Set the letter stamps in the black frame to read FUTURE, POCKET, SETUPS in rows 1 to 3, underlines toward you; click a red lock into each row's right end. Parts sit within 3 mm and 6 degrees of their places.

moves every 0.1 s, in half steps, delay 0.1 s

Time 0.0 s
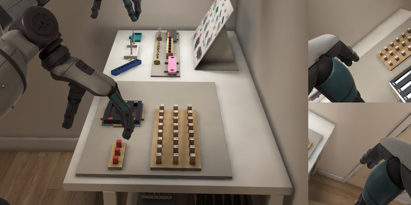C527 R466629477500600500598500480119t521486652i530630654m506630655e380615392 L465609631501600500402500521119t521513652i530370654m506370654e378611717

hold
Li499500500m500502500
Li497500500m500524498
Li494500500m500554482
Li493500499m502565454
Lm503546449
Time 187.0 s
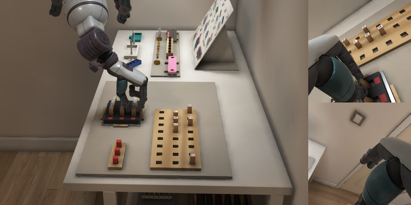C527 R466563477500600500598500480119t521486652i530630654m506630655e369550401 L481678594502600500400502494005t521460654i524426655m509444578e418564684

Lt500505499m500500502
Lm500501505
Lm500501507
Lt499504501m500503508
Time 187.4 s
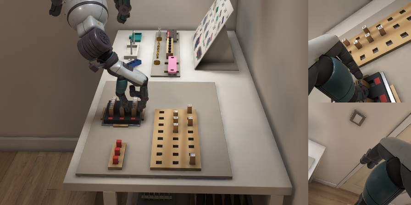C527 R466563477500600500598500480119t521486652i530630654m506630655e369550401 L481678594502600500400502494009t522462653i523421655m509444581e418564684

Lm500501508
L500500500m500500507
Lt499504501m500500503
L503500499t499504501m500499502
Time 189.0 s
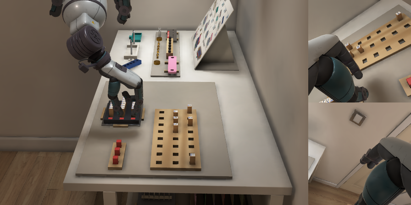C527 R466563477500600500598500480119t521486652i530630654m506630655e369550401 L476669565500600500400500495010t521464654i523421655m509445593e433563663

L481510409e536518421
L485518432e526520438
L491526458500502500500
L498524482
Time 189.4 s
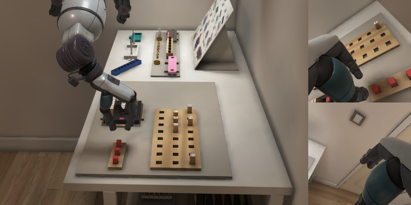C527 R466563477500600500598500480119t521486652i530630654m506630655e369550401 L472671549500600501400500495010t521464654i523421655m509445593e438566651

L499514494
hold
hold
hold
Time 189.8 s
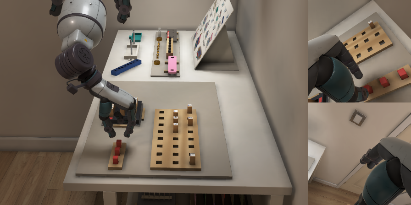C527 R466563477500600500598500480119t521486652i530630654m506630655e369550401 L472674547500600501400500496010t521464654i523421655m509445593e439569648

L496516499
L493530500
L494536501
L499528502498500499500e501514496
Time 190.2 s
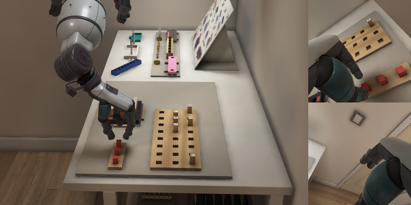C527 R466563477499600500598501480119t521486652i530630654m506630655e369550401 L471678547500600501400500496010t521464654i523421655m509445593e438572648

L499516502
L498506499
hold
Lt500496500i500503500
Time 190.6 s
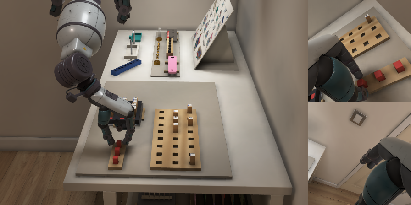C527 R466563477500600500598500480119t521486652i530630654m506630655e369550401 L471681547501600500400501496010t521464654i523421655m509445593e438573647

Lt500493500i501507500
hold
Lt500493499i501507499
Lt500497499i500503499
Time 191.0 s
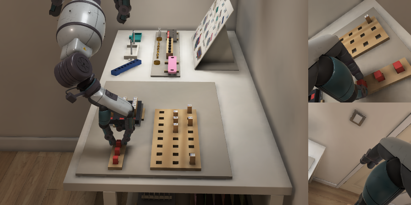C527 R466563477500600500598500480119t521486652i530630654m506630655e369551401 L471681547500600500400500496002t521458654i524426656m509445593e438573647

Lt501494498i501506498m500500498
Lt501491497i501510497m500501496
Lt502490497i502511497
L500498500t501490497m500500496
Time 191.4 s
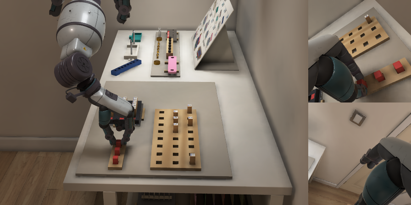C527 R466563477500600500598500480119t521486652i530630654m506630655e369551401 L471681547500600500400500496001t521457653i524427655m509446591e438573647

L500488500m500500496
L501474503m500500496
L503456509m500500496
L505448522e494464527
